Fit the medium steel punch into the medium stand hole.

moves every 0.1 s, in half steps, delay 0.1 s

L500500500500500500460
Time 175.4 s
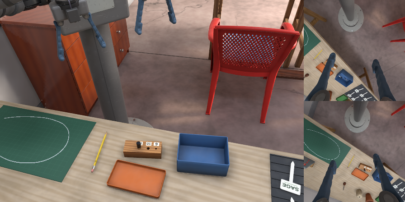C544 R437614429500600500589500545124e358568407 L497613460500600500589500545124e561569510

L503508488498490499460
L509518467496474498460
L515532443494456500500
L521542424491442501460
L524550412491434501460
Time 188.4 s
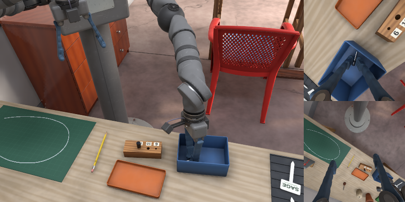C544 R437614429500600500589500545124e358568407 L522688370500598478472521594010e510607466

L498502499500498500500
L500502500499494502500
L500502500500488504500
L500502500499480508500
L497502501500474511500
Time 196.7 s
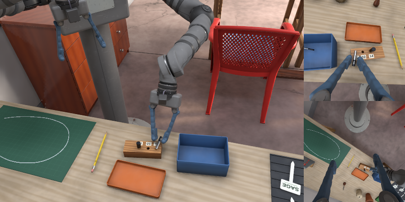C544 R437614429500600500589500545124e358569407 L495679386480583448407500537018e544624496

hold
L502500501
hold
L502502501
L501506503
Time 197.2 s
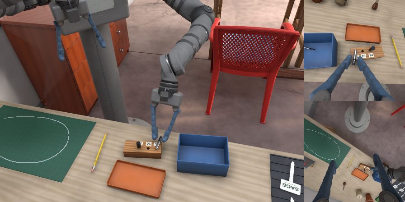C544 R437614429500600500590500545124e358568407 L495679386479581446407500537018e545625497

L501510503503500499500
L500512500
L498510499
hold
hold
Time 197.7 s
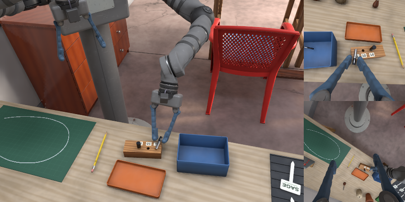C544 R437614429500600500590500545124e358568407 L495681386479582447407500537018e544625497

hold
L500500500500500500482
hold
hold
hold
hold
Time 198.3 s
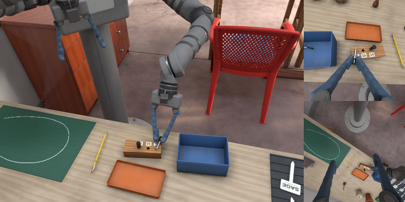C544 R437614429500600500590500545124e358568407 L495681386479582447407500537008e544625497

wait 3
L500490500501494507500
L500480500503486514500
L498470499510472528500
L496466498515460541500
L496464498520452552500
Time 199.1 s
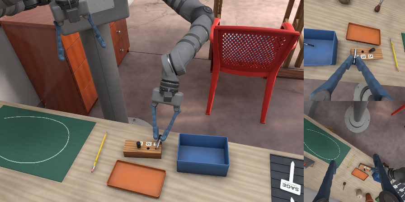C544 R437614429500600500589500545124e358568407 L495677386475581448404487525008e544625497

L496466498522448557500
L496468498524446558500
L494472498528446557500
L493472497531448556500
L492474494531448556500
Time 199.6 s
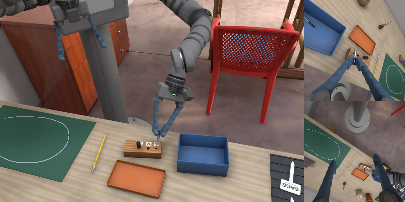C544 R437614429500600500590500545124e358568407 L494671386462578450415449484008e543629498

L492476494533448555500
L490476494536448554500
L490476494538450555500
L488478493539452553500
L486480492540452554500e474516485
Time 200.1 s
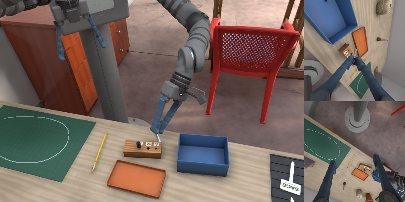C544 R437614429500600500590500545124e358568407 L492666385450573453452432445008e539632496

L485482489543452553500e472516484
L481484488546454552500
L482488486546454550500
L480494485548456550500
L480498485549456549500
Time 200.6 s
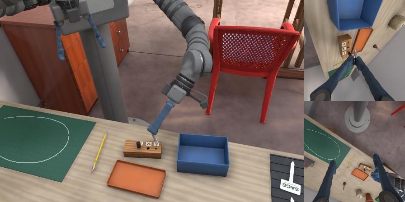C544 R437614429500600500589500545124e358568407 L488663382440567457498445416008e534634492

L480506485551456549500
L482514486554458548500
L485524489554460546500
L488528493551464543500
L493530497541472532500
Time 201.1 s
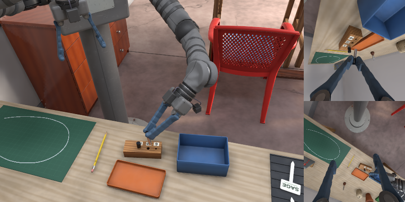C544 R437614429500600500590500545124e358568407 L485666380430560462536484408008e527635488

L494528498528482522500
L498520499517490511500
hold
L500504500
hold
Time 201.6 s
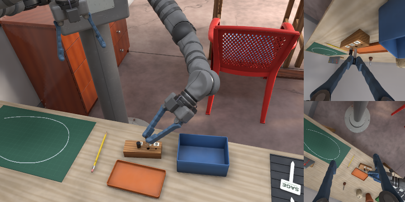C544 R437614429500600500589500545124e358568407 L484670379427558463545500411008e525636486

hold
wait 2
L501508498497500501500
L501512498
L500516500
L500514500
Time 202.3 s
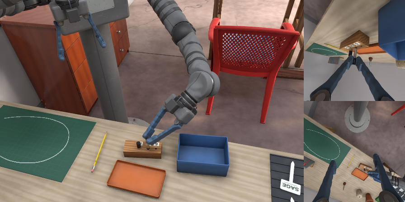C544 R437614429500600500590500545124e358568407 L484671379427557463545500411008e525636487

L500514500
L500514500
hold
hold
L500502500
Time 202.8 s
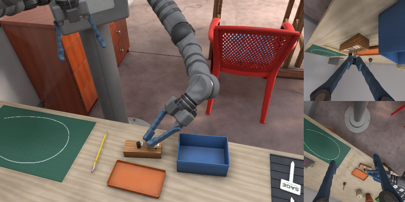C544 R437614429500600500590500545124e358568407 L484674379427557463545499411008e524637487

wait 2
L500514500
L500524500
L500530500
L500526500
L500518500
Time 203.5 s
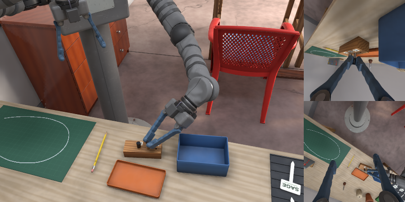C544 R437614429500600500590500545124e358568407 L484677379427557463545500411008e523637486

L500510500500500500510
L500502500500500500507
L500502500
hold
hold
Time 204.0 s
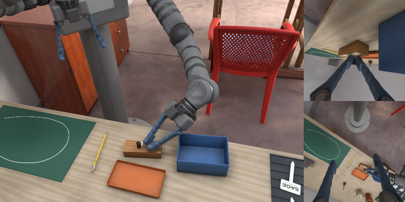C544 R437614429500600500589500545124e358568407 L484679379427557463545500411015e523638486

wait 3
L506488502
L513472505
L525446513e525494513
L536426517
L543412522
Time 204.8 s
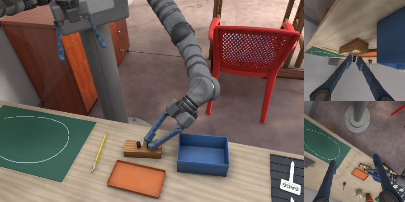C544 R437614429500600500590500545124e358568407 L487674380427557463545500411015e526637488

L545406523
L541412521
L536422517
L523448512
hold
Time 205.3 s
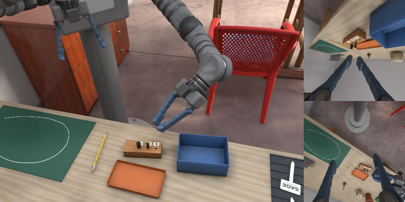C544 R437614429500600500589500545124e358568407 L495657385427557463545499411015e534632491

hold
hold
hold
hold
hold
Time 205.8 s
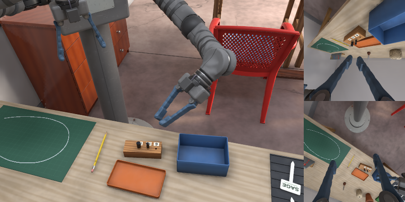C544 R437614429500600500590500545124e358568407 L496654385427557463545500411015e535631491

hold
hold
hold
hold
hold
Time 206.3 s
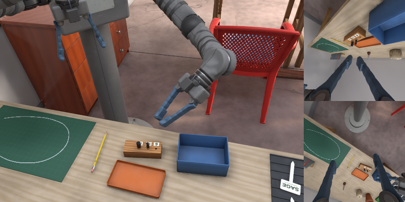C544 R437614429500600500590500545124e358568407 L496654385427557463545500411015e535631491

done
